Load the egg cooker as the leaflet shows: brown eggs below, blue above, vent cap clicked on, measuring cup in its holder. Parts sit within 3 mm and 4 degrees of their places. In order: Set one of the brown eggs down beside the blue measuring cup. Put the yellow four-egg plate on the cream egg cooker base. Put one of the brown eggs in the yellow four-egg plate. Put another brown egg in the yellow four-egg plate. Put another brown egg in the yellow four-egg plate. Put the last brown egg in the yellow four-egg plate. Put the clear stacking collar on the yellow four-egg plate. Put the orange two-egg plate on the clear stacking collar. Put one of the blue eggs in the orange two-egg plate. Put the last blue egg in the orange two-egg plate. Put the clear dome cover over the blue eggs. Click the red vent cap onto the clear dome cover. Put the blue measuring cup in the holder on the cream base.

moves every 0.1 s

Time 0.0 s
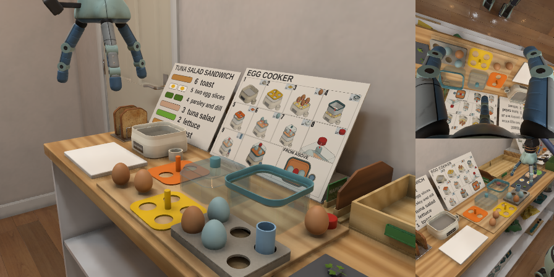C517 R457523407500600499460500592142t500418647i571541647m429541647e378450373

hold
B505501505
B517504518
B532508534
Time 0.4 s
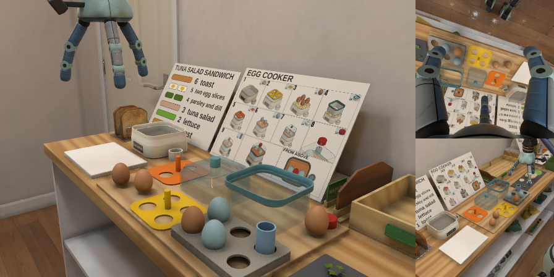C517 R458522412500600500456500590142t500418647i571541647m429541647e380450375

B544511547
B550513554
B549513553
B542511545
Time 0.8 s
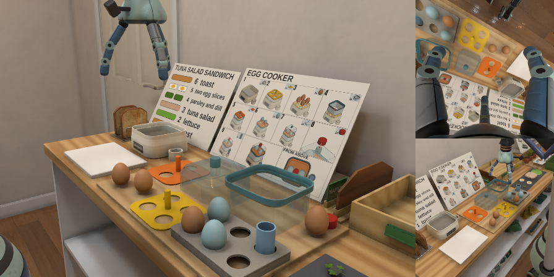C517 R469523439500600499443501582142t500418647i571541647m429541647e396450388

B530508533
B514504516
hold
hold
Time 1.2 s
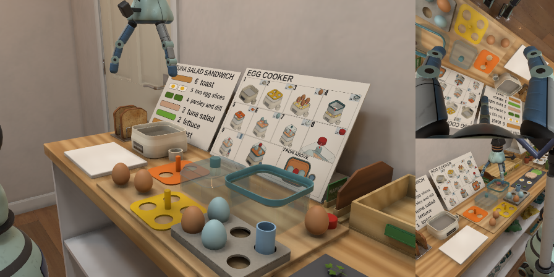C517 R470523446500600499439501580142t500418647i571541647m429541647e402450395

hold
hold
hold
hold
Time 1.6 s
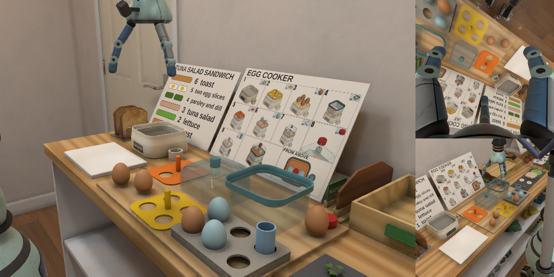C517 R470523446500600499439500580142t500418647i571541647m429541647e401450395

hold
R497506501t500509500i492495500m508495500
R494515503t500512500i490494500m510494500
R489526506t500511500i491495500m509495500
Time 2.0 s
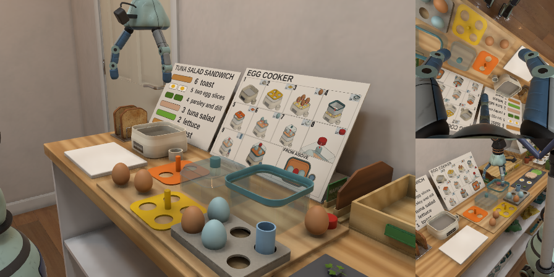C517 R468527447500600499439501580127t500428647i562536647m438536647e401450394

R484537507t500508499i491495499m509495499
R481544508t500506500i491495500m509495500
R480545508t500505500i491495500m509495500
R480547509t500506500i490494500m510494500
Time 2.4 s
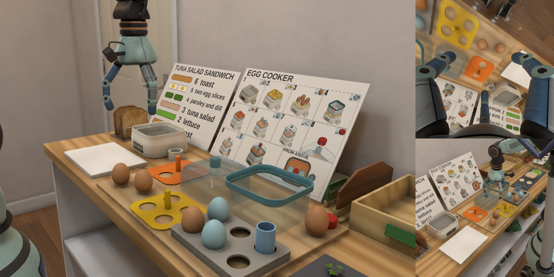C517 R460547450500600499439501580106t500436647i552530647m448530647e403450395

R480547509501499500500t500507500i490494500m510494500
R480547509t500508500i490494500m510494500
R480546509t500508500i490494500m510494500
R481544508t500508500i490494500m510494500
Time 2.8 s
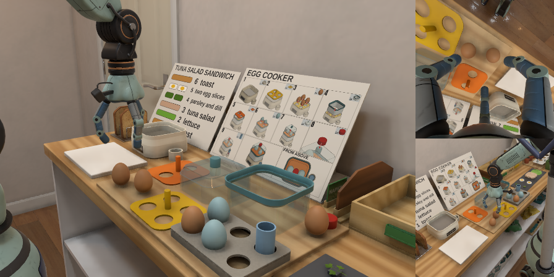C517 R451567454500600499439501579081t500446647i539522647m461523647e408451400

R483540507501500500500t500508500i489494500m511494500
R488530505t500508500i495498500m505498500
R494519503t500511500i495497500m505497500
R497509501t500512500
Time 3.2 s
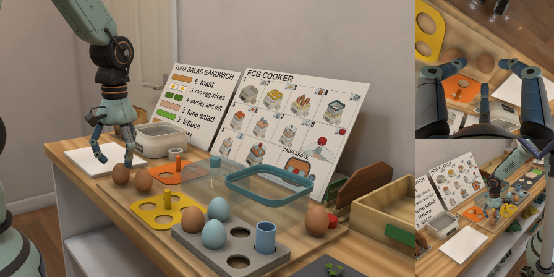C517 R447579456500600500439500579061t500458647i532518647m468518647e413453408

Rt500501499i498499499
Rt500506498i490494497m510494497
Rt500505500i499500500m501500500
Rt500506499i495497498m506497498
